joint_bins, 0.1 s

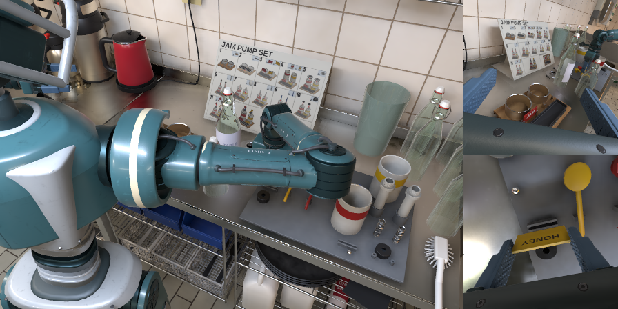R joints 98 94 -116 112 -97 73 42, 327 -461 80, 1 0 -100, -38 -93 0, 69. L joints 67 66 -76 98 -12 45 -94, 498 167 274, 24 -97 -10, -97 -24 -1, 110. Torso joints 509. Base. Camera -400 -401 819, 73 6 -68, 7 -100 0

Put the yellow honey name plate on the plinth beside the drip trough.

134 130 140 135 134 138 126 136 128 128 128 128 128 128 128 255 128 128 128 128
